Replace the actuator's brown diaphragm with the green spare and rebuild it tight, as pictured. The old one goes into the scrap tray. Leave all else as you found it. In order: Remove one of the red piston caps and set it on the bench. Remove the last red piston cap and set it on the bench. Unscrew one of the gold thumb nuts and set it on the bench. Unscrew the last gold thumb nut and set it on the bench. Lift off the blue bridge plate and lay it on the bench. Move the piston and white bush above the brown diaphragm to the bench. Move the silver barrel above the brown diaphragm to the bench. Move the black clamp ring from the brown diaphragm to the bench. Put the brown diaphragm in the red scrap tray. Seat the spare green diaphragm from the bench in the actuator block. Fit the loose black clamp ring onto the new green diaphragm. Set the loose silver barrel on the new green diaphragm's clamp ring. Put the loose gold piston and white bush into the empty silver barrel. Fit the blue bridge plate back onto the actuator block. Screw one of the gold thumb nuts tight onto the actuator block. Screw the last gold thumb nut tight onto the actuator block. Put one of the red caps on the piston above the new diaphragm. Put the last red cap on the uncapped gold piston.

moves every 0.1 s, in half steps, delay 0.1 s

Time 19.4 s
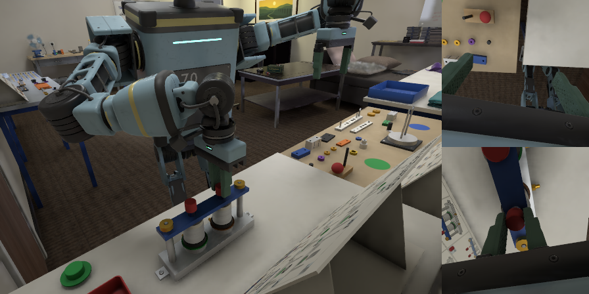C527 R496586362500600499434500576023e420541374 L580540442501600499414500449110e603501515

hold
R500488500
R500476500
R500464500
R499462503
R495466504
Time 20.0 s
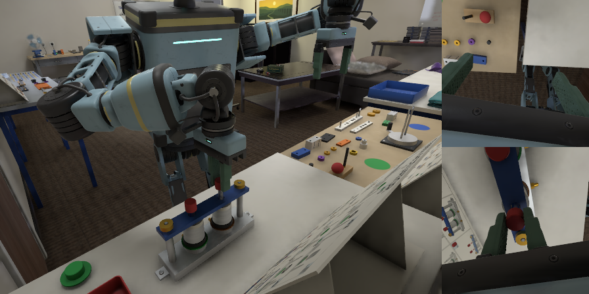C527 R496581362500600499434500576023e420540374 L580540442501600499414500449110e603501515

R485486512
R466510524
R452530536
R448556537
R452576536
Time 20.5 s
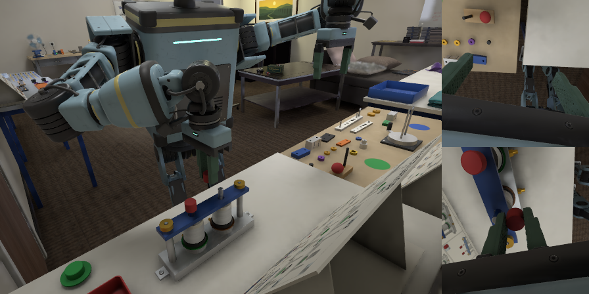C527 R488582368500600499435501576023e413540374 L580540442500600499414500449110e603501515

R455592532
R458594531
R461592528e458530518
R466584524
R480566514
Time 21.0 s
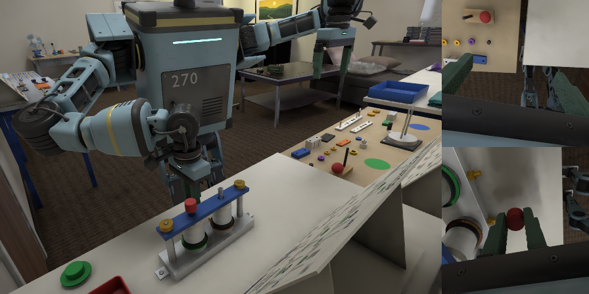C527 R477604376500600500434500576023e399551378 L580540442501600499414500449110e603501515

R491548505
R498532501
R500522500
R500512500
hold
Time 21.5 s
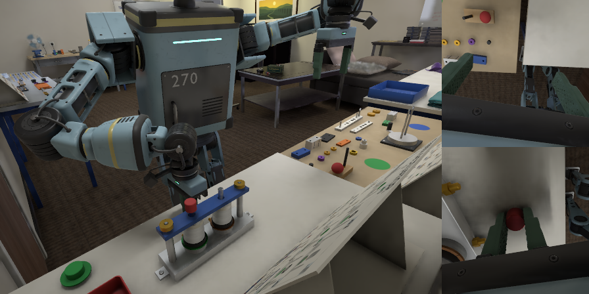C527 R474616378500600500434500576023e397555381 L580540443501600499414500449110e603501515

hold
hold
R500504500500500500522
R500502500
hold
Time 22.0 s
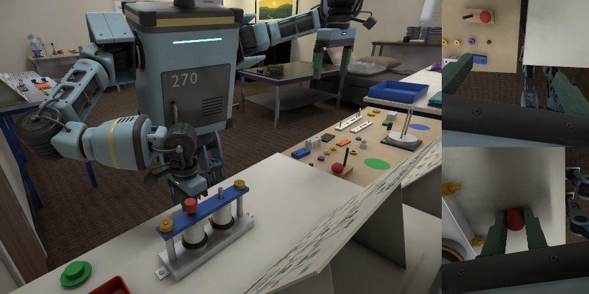C527 R474616378500600499434500576024e397555381 L580541443500600499414500449110e603501515

hold
hold
hold
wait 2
R500482500
R501460497
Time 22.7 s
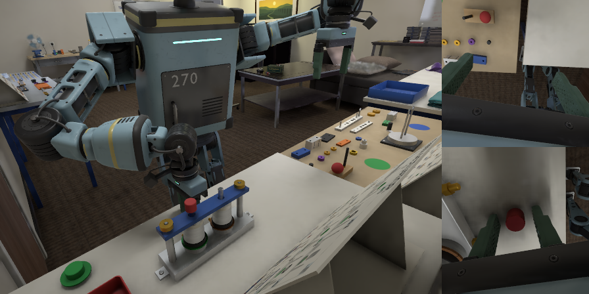C527 R474616378500600500434500576045e397555381 L580540442501600499414500449110e603501515

R504430483
R507408467
R511394455
R512394448
R512404446
